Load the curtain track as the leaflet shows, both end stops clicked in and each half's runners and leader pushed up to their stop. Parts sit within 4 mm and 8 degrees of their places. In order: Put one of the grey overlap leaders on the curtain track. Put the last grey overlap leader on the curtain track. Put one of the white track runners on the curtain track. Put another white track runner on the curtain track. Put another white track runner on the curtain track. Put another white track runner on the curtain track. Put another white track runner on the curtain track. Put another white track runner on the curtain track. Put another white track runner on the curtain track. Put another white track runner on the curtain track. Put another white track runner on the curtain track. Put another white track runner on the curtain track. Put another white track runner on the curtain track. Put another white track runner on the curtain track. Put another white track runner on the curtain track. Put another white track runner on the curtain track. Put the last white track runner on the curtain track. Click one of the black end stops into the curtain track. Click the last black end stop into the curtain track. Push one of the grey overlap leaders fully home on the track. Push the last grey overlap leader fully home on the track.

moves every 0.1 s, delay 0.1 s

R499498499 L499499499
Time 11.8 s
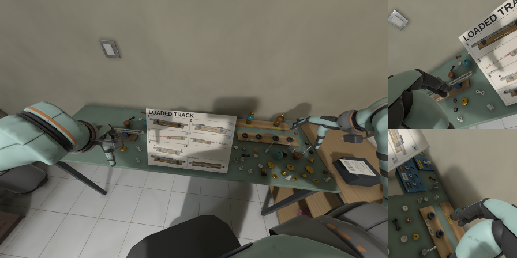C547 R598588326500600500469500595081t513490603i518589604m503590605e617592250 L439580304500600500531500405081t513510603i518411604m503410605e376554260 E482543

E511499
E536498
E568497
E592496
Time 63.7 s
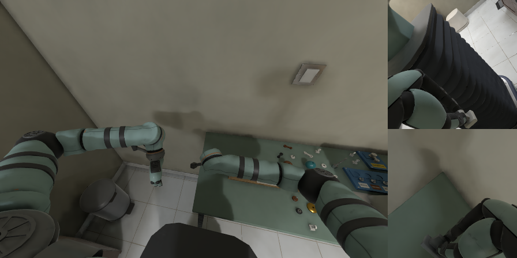C546 R519641332513599501521496598000t513531605i515544606m505538553e578589282 L459628302500600500480500598000t513466604i514456605m506462553e391569301 E511541

R504505499496495500500
R502503499e503495502
hold
hold
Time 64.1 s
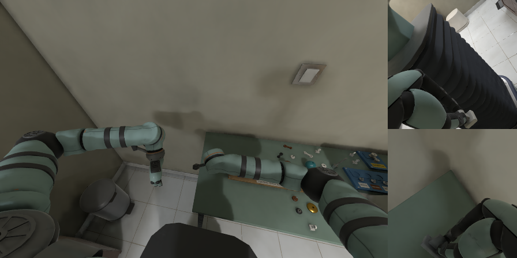C546 R519643332513599498517500599000t513531605i515544606m505538553e579588283 L459628302500600500480500598000t513466604i514456605m506462553e391569301 E511541

hold
R502498497504504502500t502510496
R503498496508507503500
R502499497507505502500
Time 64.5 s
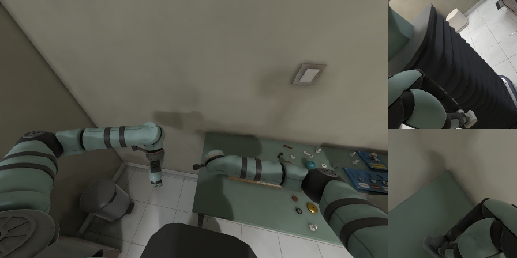C546 R520643331511599503522495597000t513532604i515544606m505538553e580590281 L459628302500600500480500598000t513466604i514456605m506462553e391569301 E511541

hold
R501499499
R502499499
R503498498
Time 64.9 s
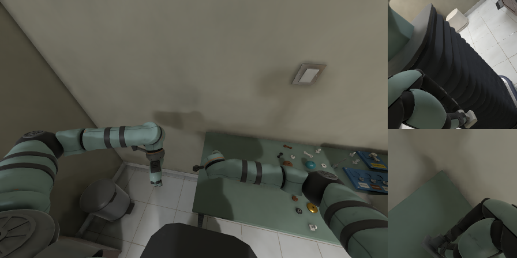C546 R520643331510599506524492597000t513532604i515544606m505538553e580590281 L459628302500600500480500598000t513466604i514456605m506462553e391569301 E511541

R503498498
R505498498
R506499498
hold
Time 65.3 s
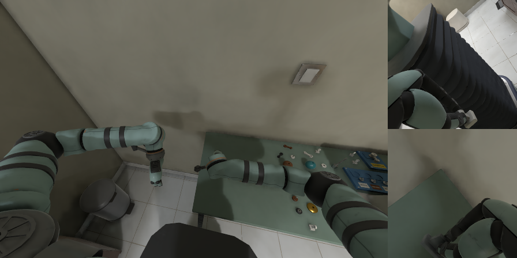C546 R522643331510599505524492597000t514532604i515544606m505538553e581590280 L459628302500600500480500598000t513466604i514456605m506462553e391569301 E511541

R502498499
hold
hold
R502498498
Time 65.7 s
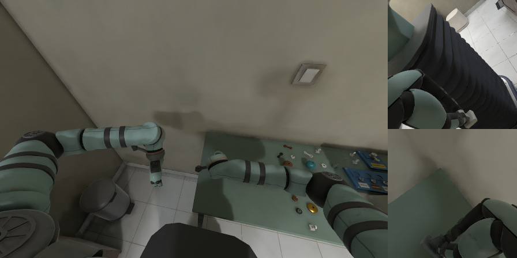C546 R522643331510599505524492597000t514531604i515544606m505538553e582590280 L459628302500600500480500598000t513466604i514456605m506462553e391569301 E511541

R505498498500499500500
R510498497
R514498496
R516499496
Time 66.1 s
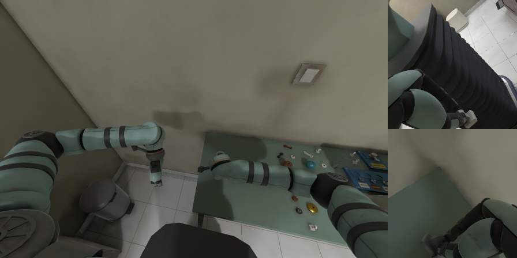C546 R526643330510599506523492597000t514531604i515544606m505538553e586590279 L459628302500600500480500598000t513466604i514456605m506462553e391569301 E511541

R515499496 Lt500492497
R512498497
R507498498
R503498498
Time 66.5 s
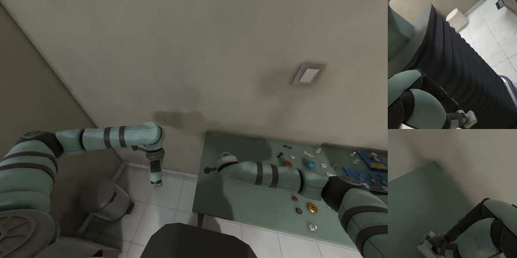C546 R531643329510599506523492597000t514531604i515544606m505538553e590589277 L459628302500600500480500598000t512466604i514456605m506462553e391569301 E511541

hold
hold
Rt501507498i500493498 L503491500500496500500
R501497499t501503499i500498499 L507482502500492499500
